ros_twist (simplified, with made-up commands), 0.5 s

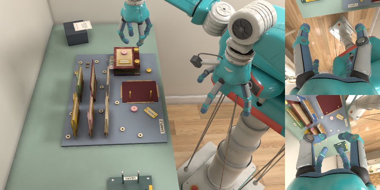R 358 -375 381, 1 3 -100, 27 96 3, 43, tips 0 -29 123, 28 0 123, 0 28 123, -28 0 123. L 353 -35 396, 0 0 -100, 0 -100 0, 126, tips 0 73 123, 73 0 123, 0 -73 123, -73 0 123. Base. Camera 804 143 883, -45 -48 -75, -75 66 3

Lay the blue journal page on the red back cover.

right_twist: {linear: {x: 0.060, y: -0.074, z: -0.124}, angular: {x: 0.05, y: 0.02, z: -0.77}}
right_gripper: {position: 0.044}
right_thumb: {thumb_x: 0.000, thumb_y: 0.000, thumb_z: 0.000}
right_index: {index_x: 0.000, index_y: 0.000, index_z: 0.000}
right_middle: {middle_x: 0.000, middle_y: 0.000, middle_z: 0.000}
right_ring: {ring_x: 0.000, ring_y: 0.000, ring_z: 0.000}
left_twist: {linear: {x: 0.000, y: 0.000, z: 0.000}, angular: {x: 0.00, y: 0.00, z: 0.00}}
left_gripper: {position: 0.126}
left_thumb: {thumb_x: 0.000, thumb_y: 0.000, thumb_z: 0.000}
left_index: {index_x: 0.000, index_y: 0.000, index_z: 0.000}
left_middle: {middle_x: 0.000, middle_y: 0.000, middle_z: 0.000}
left_ring: {ring_x: 0.000, ring_y: 0.000, ring_z: 0.000}
cmd_vel: {linear: {x: 0.000, y: 0.000}, angular: {z: 0.000}}
